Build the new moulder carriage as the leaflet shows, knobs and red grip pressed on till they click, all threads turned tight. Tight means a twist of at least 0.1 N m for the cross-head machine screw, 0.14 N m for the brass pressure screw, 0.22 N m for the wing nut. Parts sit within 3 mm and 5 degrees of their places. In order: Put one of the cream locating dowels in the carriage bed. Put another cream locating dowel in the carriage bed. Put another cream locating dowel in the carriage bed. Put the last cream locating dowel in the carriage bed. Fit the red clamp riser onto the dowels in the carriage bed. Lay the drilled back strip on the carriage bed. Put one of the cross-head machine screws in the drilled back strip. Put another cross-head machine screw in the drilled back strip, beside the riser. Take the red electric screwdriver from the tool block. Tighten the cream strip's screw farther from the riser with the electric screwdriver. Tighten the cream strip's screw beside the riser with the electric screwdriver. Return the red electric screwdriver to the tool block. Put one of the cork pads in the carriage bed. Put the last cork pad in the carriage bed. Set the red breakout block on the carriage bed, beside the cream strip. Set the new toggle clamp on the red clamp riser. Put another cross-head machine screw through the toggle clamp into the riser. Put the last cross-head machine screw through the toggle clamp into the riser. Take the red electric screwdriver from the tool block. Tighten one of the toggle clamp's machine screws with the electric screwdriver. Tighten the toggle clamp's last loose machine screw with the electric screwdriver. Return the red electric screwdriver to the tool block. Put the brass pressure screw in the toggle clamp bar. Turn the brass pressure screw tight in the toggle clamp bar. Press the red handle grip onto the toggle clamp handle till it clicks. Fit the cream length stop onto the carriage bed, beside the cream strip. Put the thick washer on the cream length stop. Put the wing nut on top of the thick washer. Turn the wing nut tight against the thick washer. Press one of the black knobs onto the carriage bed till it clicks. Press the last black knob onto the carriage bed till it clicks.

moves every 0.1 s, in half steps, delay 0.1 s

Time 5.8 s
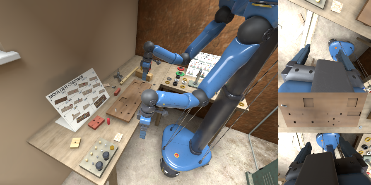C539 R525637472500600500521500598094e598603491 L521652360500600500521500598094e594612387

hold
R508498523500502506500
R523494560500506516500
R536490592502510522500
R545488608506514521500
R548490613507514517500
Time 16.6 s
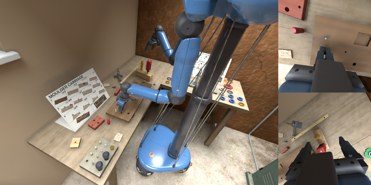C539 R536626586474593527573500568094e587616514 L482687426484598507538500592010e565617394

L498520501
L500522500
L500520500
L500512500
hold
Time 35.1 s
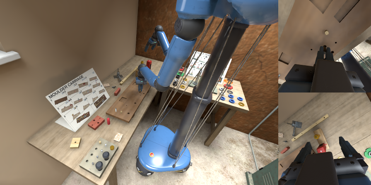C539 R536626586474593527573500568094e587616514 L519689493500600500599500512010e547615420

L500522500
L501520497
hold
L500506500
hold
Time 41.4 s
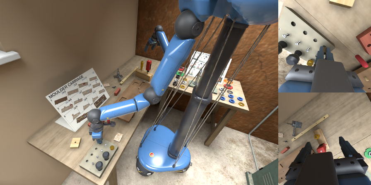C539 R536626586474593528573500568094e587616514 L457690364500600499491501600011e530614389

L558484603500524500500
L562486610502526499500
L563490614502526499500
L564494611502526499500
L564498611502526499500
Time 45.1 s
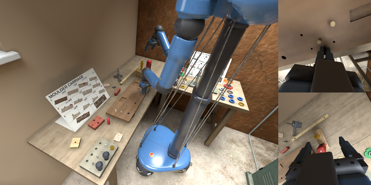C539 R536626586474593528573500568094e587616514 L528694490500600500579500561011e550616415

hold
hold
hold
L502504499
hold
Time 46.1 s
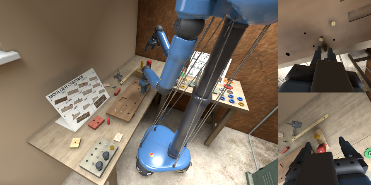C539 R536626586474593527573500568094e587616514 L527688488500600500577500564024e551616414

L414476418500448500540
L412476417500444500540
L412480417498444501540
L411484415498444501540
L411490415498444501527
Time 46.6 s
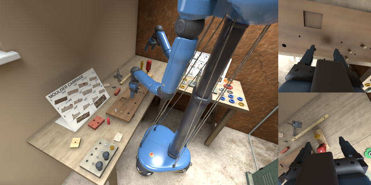C539 R536626586474593528573500568094e587616514 L503682466500600501537499593072e552617403

L411494415498444501500
L409496416499444503500
L410498413499444503500
L410500413498442501500
L408500414498444501500
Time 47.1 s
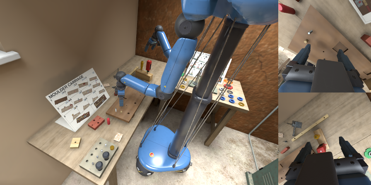C539 R536626586474593527573500568094e587616514 L479681442500600501483499599092e549617402

L408500414498444501500
L411498415498444501500
L411498415498444501500
L408500414498444501500
L412506419498446501500
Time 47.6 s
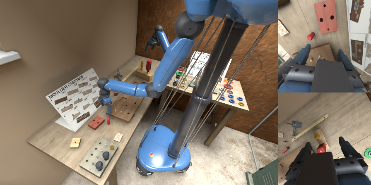C539 R536626586474593527573500568094e587616514 L454681419500600500435500576092e533615403

L424514428498452501500
L449534452499466503500
L476548479499482503500
L493534495
hold
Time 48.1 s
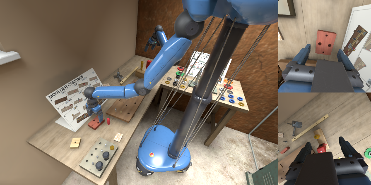C539 R536626586474593527573500568094e587616514 L439690405500600500414500551092e517609400

hold
L502500499500500500500
L501504497
L498526496
L498548496500498500500
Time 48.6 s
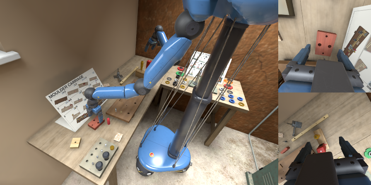C539 R536626586474593527573500568094e587616514 L439691405500600500414500551092e516609400

L499554498
L499548498500500500500
L500528500
hold
hold
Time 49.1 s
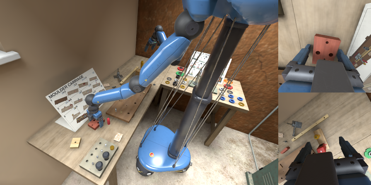C539 R536626586474593527573500568094e587616514 L439703405500600500414500550092e509605401

L502498499500500500460
L502500499500500500460
L500500500500500500460
hold
hold
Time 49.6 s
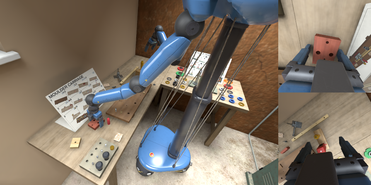C539 R536626586474593527573500568094e587616514 L439702405500600500414500550087e509605401

L500500500500500500460
L502498499500500500490
L502498499500500500490
L500500500500500500490
hold
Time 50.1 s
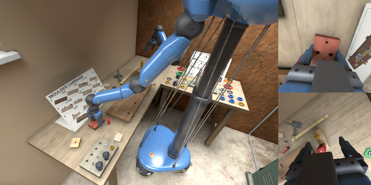C539 R536626586474593527573500568094e587616514 L440702405500600500414500550069e509605401

hold
hold
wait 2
L504468512500508500500
L507436528500520500500
L517422552500540500500
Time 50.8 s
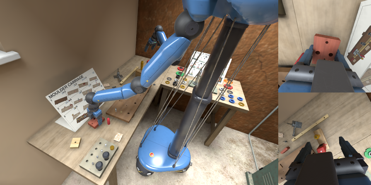C539 R536626586474593527573500568094e587616514 L440698407500600500416500554069e511606401

L526420574500558500500
L538430584500566500500
L549446585499570498500
L563466582499576498500
L578484580501580497500
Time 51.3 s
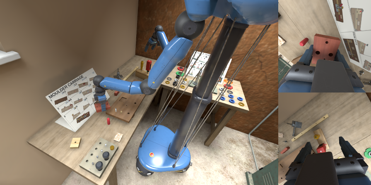C539 R536626586474593527573500568094e587616514 L449679427499600499460500592069e525612406

L589496579501584497500
L593502579502586499500
L595504578502584499500
L595504578500584500500
L594504581500586500500
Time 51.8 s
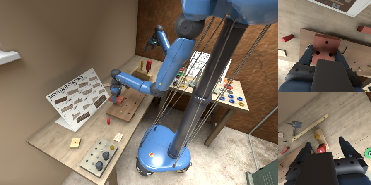C539 R536626586474593528573500568094e587616514 L474678449499600500539500592069e540616407

L594506581501586497500
L595506578501584497500
L595504578502584499500
L596504580502586499500
L594504581499586498500
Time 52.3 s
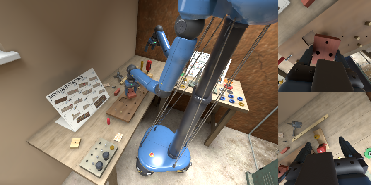C539 R536626586474593528573500568094e587616514 L500680471499600500594501534069e548617407

L594504581499584498500
L591506575501580497500
L570518559502562499500
L543526537502540499500
L520518517502520499500
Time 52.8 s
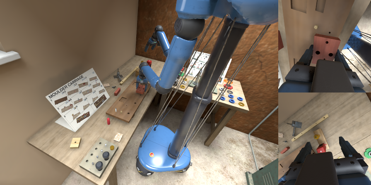C539 R536626586474593527573500568094e587616514 L522683490499600500594500466069e549616414

hold
hold
hold
L502508504
L501516506500498500500
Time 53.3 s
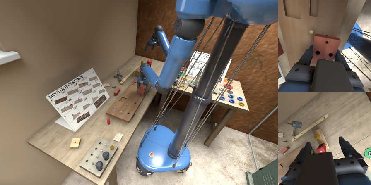C539 R536626586474593527573500568094e587616514 L524685491500600500592500461069e549616416

L500516504
L501514502
L500508500
hold
hold
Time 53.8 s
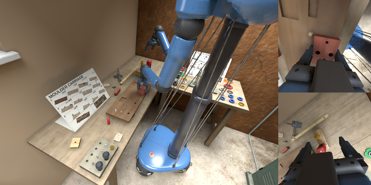C539 R536626586474593527573500568094e587616514 L524689492500600500593500462069e549615417

hold
hold
hold
L500508500
L502516499
L502520499
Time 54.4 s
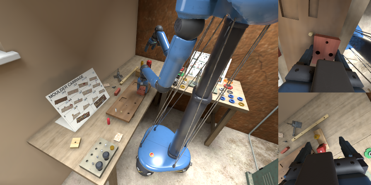C539 R536626586474593527573500568094e587616514 L524690492500600500593500462069e549615417

L500518500
hold
L499506498
hold
hold
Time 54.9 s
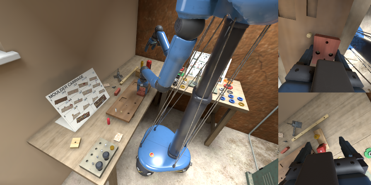C539 R537626586474593528573500568094e587616514 L524692492500600500593500462069e549615418

hold
hold
hold
L500506500500500500513
hold
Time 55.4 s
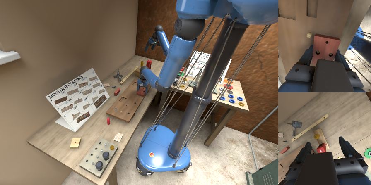C539 R536626586474593527573500568094e587616514 L524692492500600500593500462069e549615418

hold
hold
L500500500
hold
hold
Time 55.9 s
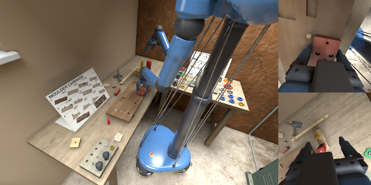C539 R536626586474593527573500568094e587616514 L524693492500600500593500462082e548615418

hold
hold
hold
L500474500
L496450493500498500500
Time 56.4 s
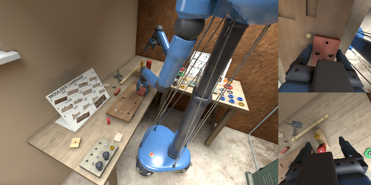C539 R536626586474593527573500568094e587616514 L524693492500600500593500462082e549615418

L474446462500480504500
L448450428499462507500
L437450409500454509500
L435450405503452510500
L434450403503450510500
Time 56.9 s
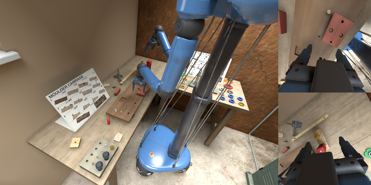C539 R536626586474593527573500568094e587616514 L513678476495600501599506489082e551617406

L433450406503450510500
L434450408503452510500
L435448405503452510500
L435448405504450509500
L432448404505450511500
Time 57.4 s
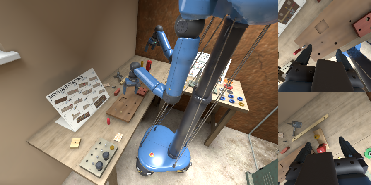C539 R536626586474593527573500568094e587616514 L495663450486599501593513535082e558618395

L435450405505452511500
L435450405507452510500
L433448406510452511500
L433448406510452511500
L433448406510452511500
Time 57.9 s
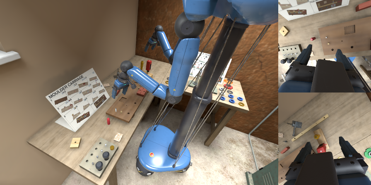C539 R536626586474593527573500568094e587616514 L477649424477597501566515574082e561617396

L435448405510452511500
L435448405512452510500
L432448404512452510500
L433448406513454509500
L436448407513454509500
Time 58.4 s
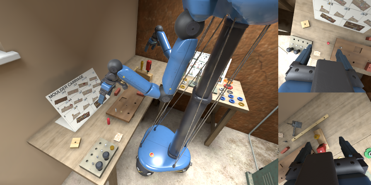C539 R536626586474593527573500568094e587616514 L458635399468595500526508596082e549617398

L444454419512460510500
L458464438511470508500
L478480464506484504500
hold
L500498500498498501500
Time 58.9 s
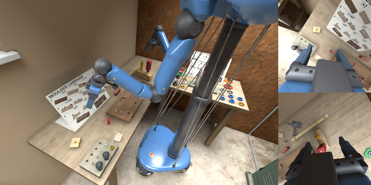C539 R536626586474593527573500568094e587616514 L447626382463593500499499600082e535615394

hold
hold
hold
B505502500
B513504500
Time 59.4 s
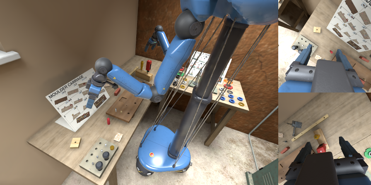C539 R536626586474593527573500568094e587616514 L447626383462593499498500600082e535615394

B521507500
B525508500
B527509500
B524508500
B518506500
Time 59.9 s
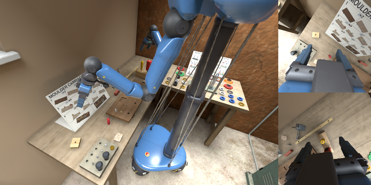C539 R522626587474593527573500568094e575616515 L433626384463593499498500600082e523615395

B508503500
hold
hold
hold
hold
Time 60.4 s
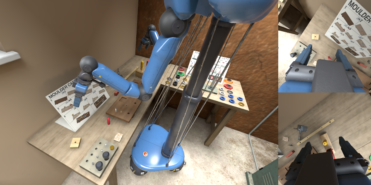C539 R521626587474593528573500568094e570616515 L431625384462593499498500600082e518615396

hold
hold
hold
hold
hold
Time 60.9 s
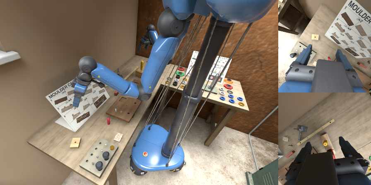C539 R519626588474593527573500568094e570616515 L430626384463593499498500600082e518615396

R477530503489520501460
R445564505479544502460
R425584506473556500460
R418592505472562498500
R423596503474562497460
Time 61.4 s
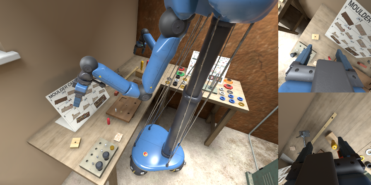C539 R507641589482597519591509539080e566614518 L431626384462593499498500600082e518615396

R432596498476562496473
R446600487480558496500
R460606478484552495500
R475612468486546494500
R484610463488542495500
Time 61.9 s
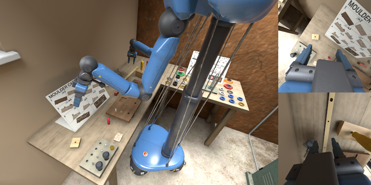C539 R492669586495600506599506484046e553609526 L431626384462593499498500600082e518615396

R491600464491534496500
R496578470494526496500
R498542483497516499500
hold
R502500499500500500500
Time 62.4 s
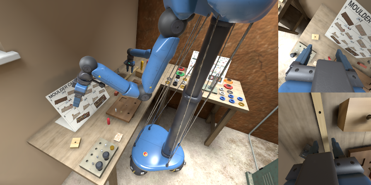C539 R490690578500600500592500460046e547606528 L430626384463593499498500600082e518615396

hold
hold
hold
hold
R498498501
hold
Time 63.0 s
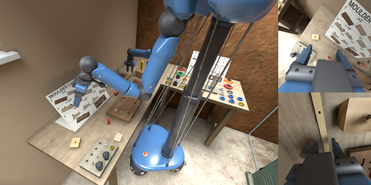C539 R490690578500600500592500460046e547606528 L430626384462593499498500600082e518615396

hold
hold
R499524498
R499550498
R500558500
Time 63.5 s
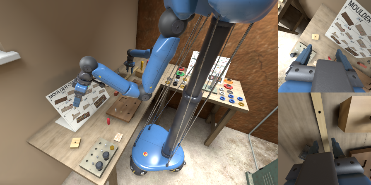C539 R490694578500600500592500460046e546605529 L431626384462593499498500600082e518615396

R500550500
R502528499
R502508499
hold
R502498499500500500460
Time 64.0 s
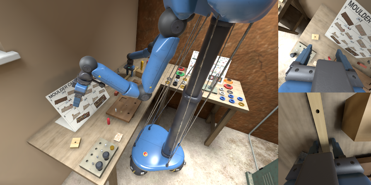C539 R490703578500600500592500460046e540600534 L430626384463593499498500600082e518615396

R500498500500500500460
R500500500500500500460
hold
R500500500500500500463
hold
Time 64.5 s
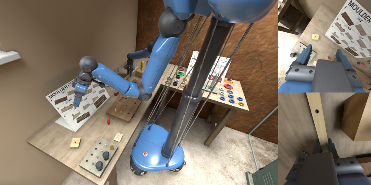C539 R490703578500600500592500460023e540600534 L430626384462593499498500600082e518615396

hold
hold
R497476486
R496452470
R497446445
R495444413
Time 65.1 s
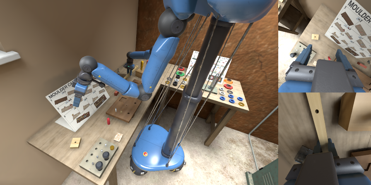C539 R489696574500600500592500460023e545605528 L430626384463593499498500600082e518615396

R493444392
R490444386
R489444385
R489444385
R492448386
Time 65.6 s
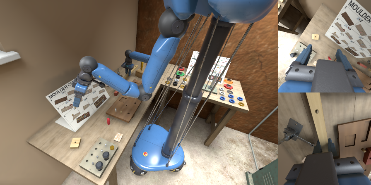C539 R487680544500600501592501460023e558614510 L430626384462593499498500600082e518615396

R497454386500498500500
R502466383
R510482381
R518498379497500499500
R525514380
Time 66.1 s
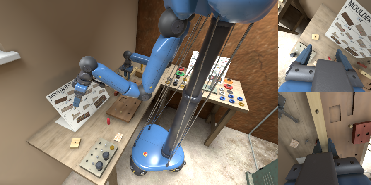C539 R487672512500600501592501461023e566616501 L430626384462593499498500600082e518615396

R530522380
R531524379
R531526379
R533528378
R528530394
